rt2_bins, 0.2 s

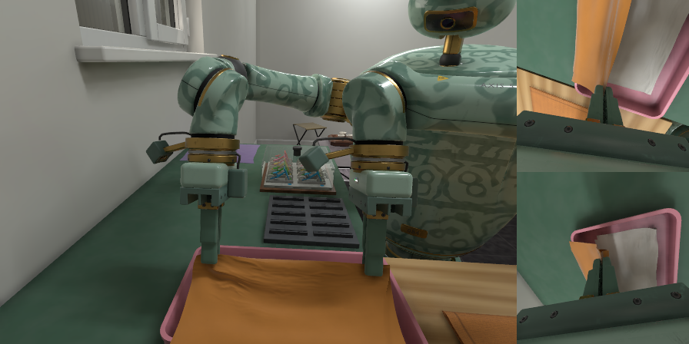R 678 -169 105, 24 15 -96, -82 -49 -28, 2. L 565 9 102, 25 16 -96, -82 -49 -29, 3. Base. Camera 911 87 346, -75 -57 -35, -61 80 1

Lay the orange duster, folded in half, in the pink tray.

0 120 123 121 126 130 128 250 120 123 121 127 131 128 244 128 128 128
